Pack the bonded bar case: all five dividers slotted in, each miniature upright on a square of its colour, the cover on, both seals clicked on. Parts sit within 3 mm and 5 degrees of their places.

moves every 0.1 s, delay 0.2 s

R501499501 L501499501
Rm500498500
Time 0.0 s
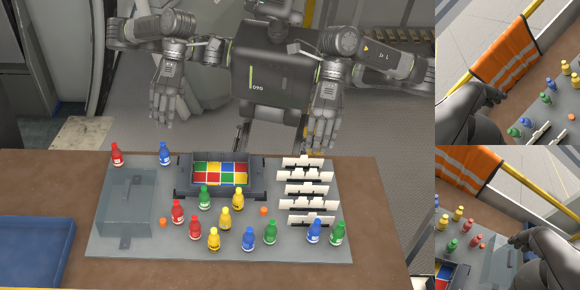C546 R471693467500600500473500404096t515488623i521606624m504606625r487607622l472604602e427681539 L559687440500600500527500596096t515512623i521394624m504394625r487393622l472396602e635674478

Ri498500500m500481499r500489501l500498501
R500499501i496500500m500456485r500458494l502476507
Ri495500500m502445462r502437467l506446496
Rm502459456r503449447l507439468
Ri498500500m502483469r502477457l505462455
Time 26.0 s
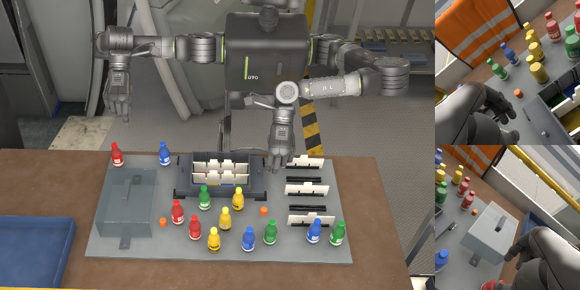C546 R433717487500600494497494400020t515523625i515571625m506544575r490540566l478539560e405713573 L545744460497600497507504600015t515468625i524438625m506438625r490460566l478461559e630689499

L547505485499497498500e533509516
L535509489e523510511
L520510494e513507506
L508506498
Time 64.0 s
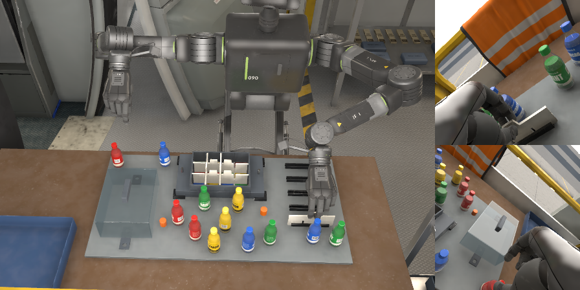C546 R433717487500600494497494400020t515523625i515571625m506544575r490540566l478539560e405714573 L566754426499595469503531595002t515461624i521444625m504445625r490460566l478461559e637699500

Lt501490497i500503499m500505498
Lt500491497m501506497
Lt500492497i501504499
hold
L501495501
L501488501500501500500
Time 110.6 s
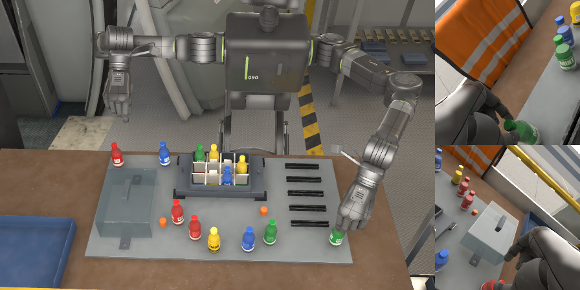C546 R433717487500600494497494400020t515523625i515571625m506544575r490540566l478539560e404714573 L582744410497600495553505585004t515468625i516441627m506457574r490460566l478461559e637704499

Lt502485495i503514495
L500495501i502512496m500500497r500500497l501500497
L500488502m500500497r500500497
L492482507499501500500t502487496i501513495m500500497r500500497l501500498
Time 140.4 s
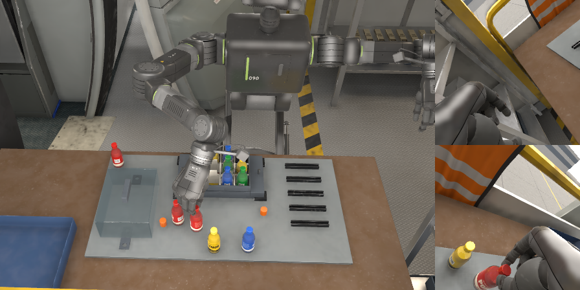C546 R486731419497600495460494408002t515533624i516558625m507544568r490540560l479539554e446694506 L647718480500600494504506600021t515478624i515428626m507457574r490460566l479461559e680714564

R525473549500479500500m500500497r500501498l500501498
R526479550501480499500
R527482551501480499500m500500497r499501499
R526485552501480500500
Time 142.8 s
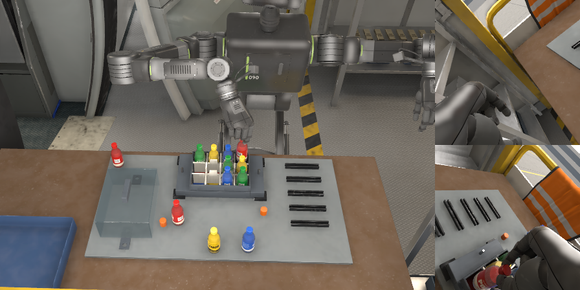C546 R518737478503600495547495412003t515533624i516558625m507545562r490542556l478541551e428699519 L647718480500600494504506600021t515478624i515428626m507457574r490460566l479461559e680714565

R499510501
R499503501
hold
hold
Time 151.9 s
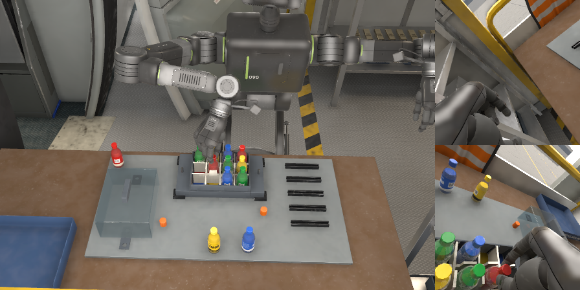C546 R496743468499600494448495415003t515533624i516557626m507545563r490543556l478542551e434692515 L647718480500600494504506600021t515478624i515428626m507457574r490460566l479461559e680714565

R499500500500501500500t501510497i502489496
R499500500500502500500t501503499i501496499
R499499500500501500500t500499500i500501500
R499499501500499500500t500499500i500502500
R499498501t500499500i499502500
R499496501t500498500i499502500
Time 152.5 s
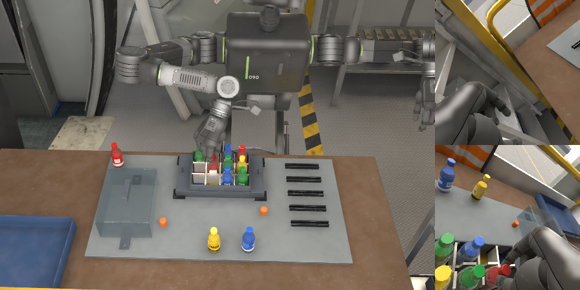C546 R496743468498600495447495416005t515531624i516558626m507545563r490543556l478542551e434692515 L647718480500600494504506600021t515478624i515428626m507457574r490460566l479461559e680714565

R499490501t500494500i499507500m500500502r500499501l500499501
R496484501t500491500i499511499m500501504r500497503l500500503
R483480504m500499505r500498506l501498505
R468480506t500497500i500505500m499498507r500499504l500499503e476497526
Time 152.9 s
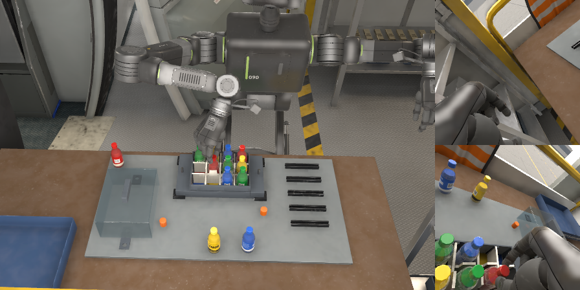C546 R496741468498600494447494415012t515527624i515563626m507545564r490542557l478541552e434691516 L647718480500600494504506600021t515478624i515428626m507457574r490460566l479461559e680714565

R454486509r500500503l501498504e466504536
R447493511t500501500m500499505r500500502e464511541
R444499512m500500502r500500502l501499503
R444501511m500500502r500500502
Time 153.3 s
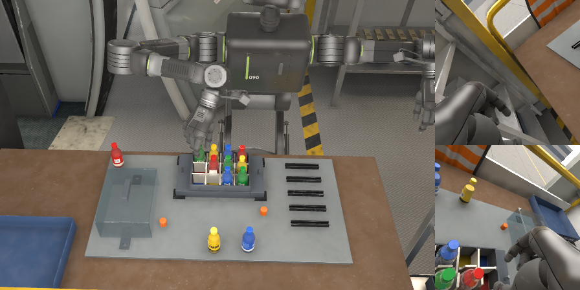C546 R483735470499600494447495415019t515523624i515571626m506543571r490540562l478539557e422692529 L647718480500600494504506600021t515478624i515428626m507457574r490460566l479461559e680714565

R443503511r500500502l500500502
R443502511r500500502
R444502511500500501500r500500502
R444503511
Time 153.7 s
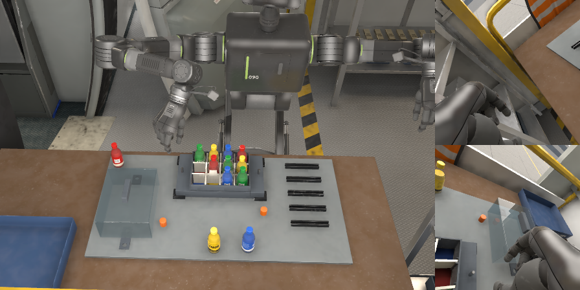C546 R461735474499600495447495415019t515523624i515571626m506543573r490540565l479539559e410702547 L647718480500600494504506600021t515478624i515428626m507457574r490460566l479461559e680714565

R444503511
R444503510
R445502510
R450503509501500501500
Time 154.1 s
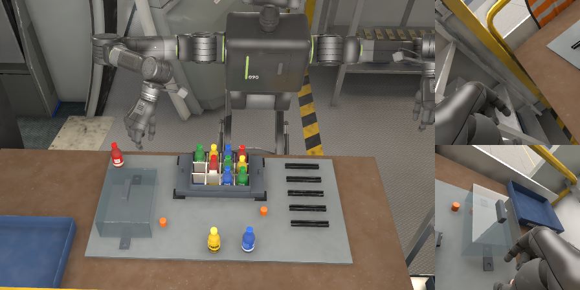C546 R436737479498600495447494415019t515523624i515571626m506543573r490540566l479539560e405711565 L647718480500600494504506600021t515478624i515428626m507457574r490460566l479461559e680714565

R461502508
R474501505
R487500502
hold
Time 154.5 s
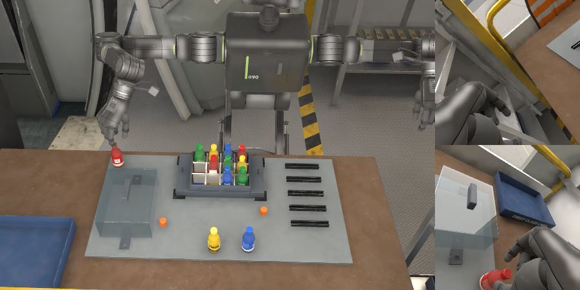C546 R421738482498600496448495415019t515523624i515571626m506543573r490540566l479539560e404716575 L647718480500600494504506600021t515478624i515428626m507457574r490460566l479461559e680714565

hold
hold
hold
hold
R501500499
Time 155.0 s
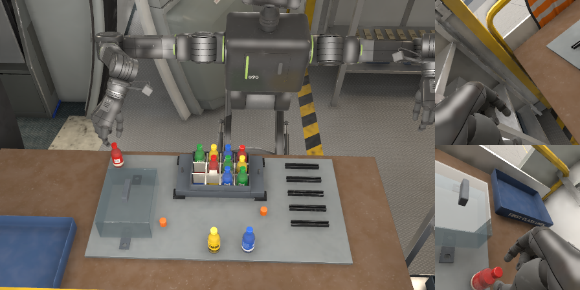C546 R419738482497600495448495415019t515523624i515571626m506543573r490540566l479539560e404716575 L647718480500600494504506600021t515478624i515428626m507457574r490460566l479461559e680714565

hold
hold
R500499499
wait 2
R499506499
R498512499
R498517499
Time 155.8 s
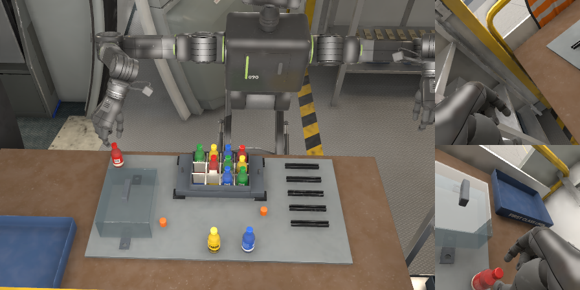C546 R419738482497600495448495415019t515523624i515571626m506543573r490540566l479539560e404716575 L647718480500600494504506600021t515478624i515428626m507457574r490460566l479461559e680714565

R498516500
R500510500
R500504500
hold
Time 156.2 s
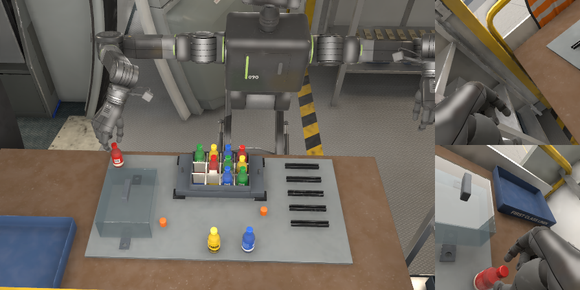C546 R418744482497600496447495415019t515523624i515571626m506543573r490540566l479539560e405717577 L647718480500600494504506600021t515478624i515428626m507457574r490460566l479461559e680714565

hold
Rt500505500i500494500
hold
Ri500493500
Rt500504500i500493500
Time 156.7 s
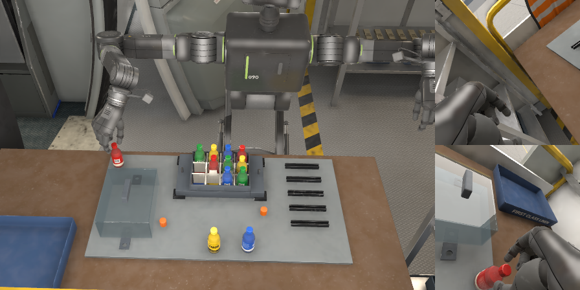C546 R418745482497600495448495415015t515526624i515568626m506543573r490540566l479539560e405717577 L647718480500600494504506600021t515478624i515428626m507457574r490460566l479461559e680714565

Rt500504500i501493500
Rt500504500i501493499
Rt500504500i501493500
Rt500499500i500498500
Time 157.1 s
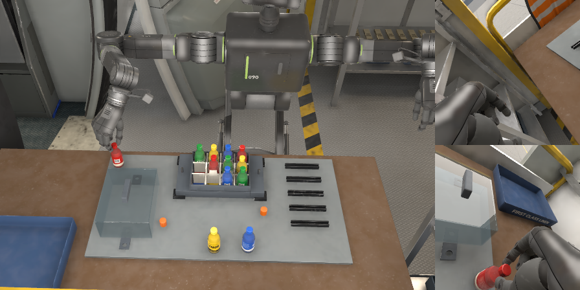C546 R418744482497600495448495415005t515531624i516559626m506543574r490540566l479539560e405717577 L647718480500600494504506600021t515478624i515428626m507457574r490460566l479461559e680714565

Rt501505499i501494498r500500499l500500499
Rt501510497i502490496m500500497r500500497l501500497
Rt501515496i502487495
Rm500500497r500500497l501501497
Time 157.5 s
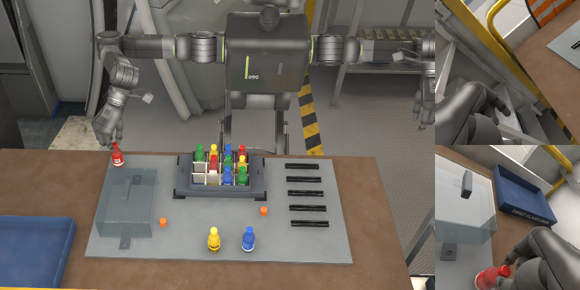C546 R418744482497600495448495415004t515531625i516557626m506543574r490540566l478539559e405717577 L647718480500600494504506600021t515478624i515428626m507457574r490460566l479461559e680714565

R501495500t501515496i502487495m500500497r500500497l501500497
R502489500m500500497r500500497
R511482497m500500497r500500497l500500498
R527479494
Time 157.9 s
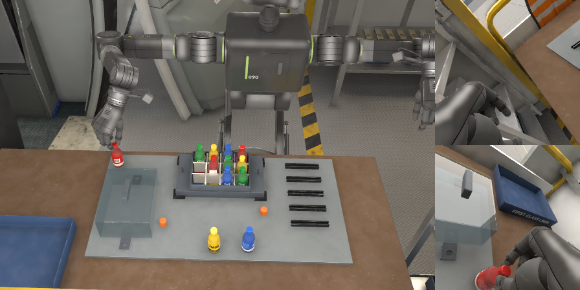C546 R418744482497600495448495415003t515532624i516556626m506543569r490540561l479539555e405717576 L647718480500600494504506600021t515478624i515428626m507457574r490460566l479461559e680714565

R543478491i502486495m500500497r500501497l500500498
R552481489e504478464 Le500500499
R555483488m500500497l500501498
R556484489
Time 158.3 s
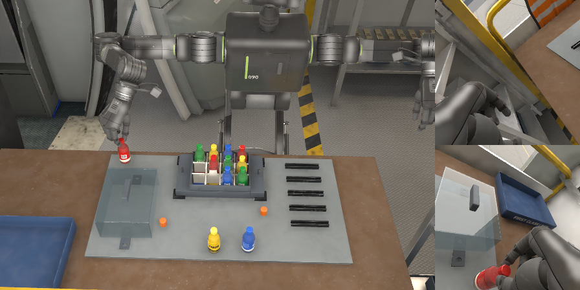C546 R430736479497600495448495415002t515532624i516557626m506544566r490540558l479539553e405711565 L647718480500600494504506600021t515478624i515428626m507457574r490460566l479461559e680714565

R556485489m500501498r499501499
R556485489
R555484489m500501499l500501499
R556484489r500501499e528468456
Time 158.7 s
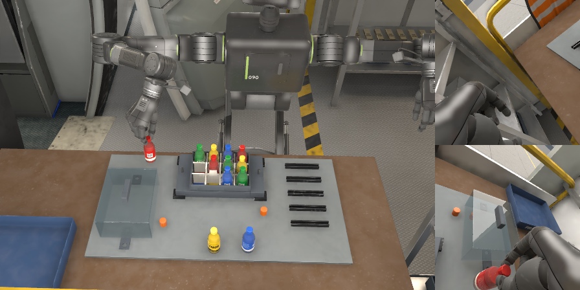C546 R452730475497600495447494415003t515533624i516557626m506544564r490541557l479540552e410700548 L647718480500600494504506600021t515478624i515428626m507457574r490460566l479461559e680714565

R555485489
R553487489
R545493491499500499500
R530501494
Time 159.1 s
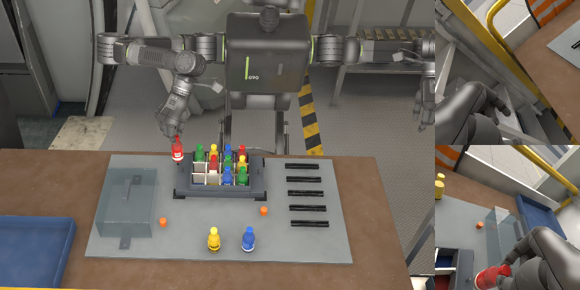C546 R474724470497600496447495415003t515533624i516557626m506545563r490542556l478541551e422689531 L647718480500600494504506600021t515478624i515428626m507457574r490460566l479461559e680714564

R514505498
R504503500
hold
hold
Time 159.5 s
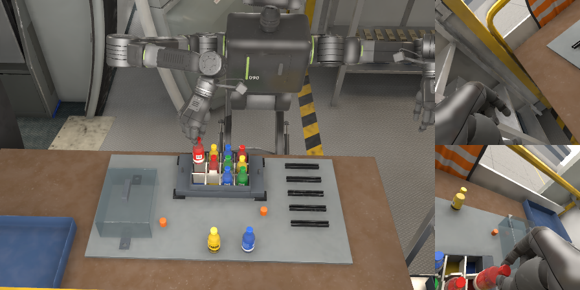C546 R485725468497600495447494415003t515533624i516557626m506545563r490542556l478541551e428686525 L647718480500600494504506600021t515478624i515428626m507457574r490460566l479461559e680714564

hold
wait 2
R498499501
R497499501
hold
